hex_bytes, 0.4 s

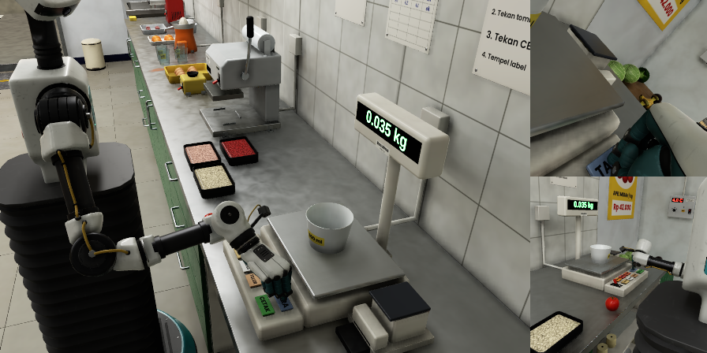R 39 755 765, 21 96 -18, 73 -28 -63, 0, tips 21 44 81, 18 48 125, 6 44 75, -10 40 66, -23 39 60. Camera 819, 0 49 87, 100 0 0

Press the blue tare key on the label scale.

7FE7FC7F8800800800FFF800800800800800800800800800800800800800800800
